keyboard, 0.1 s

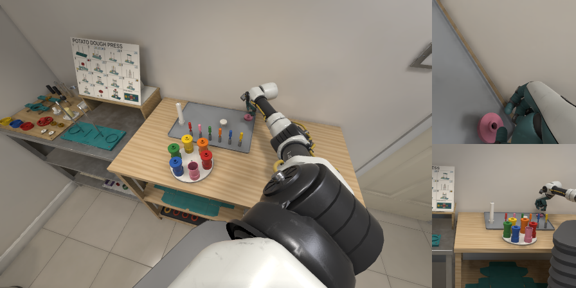R 194 600 731, 0 100 0, -20 0 98, 11, tips 17 28 106, 17 66 108, 7 43 74, -10 40 66, -21 40 59. Base. Head -44 50. Camera 648, 0 77 64, 100 -1 0

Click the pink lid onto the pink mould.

> f7 x1
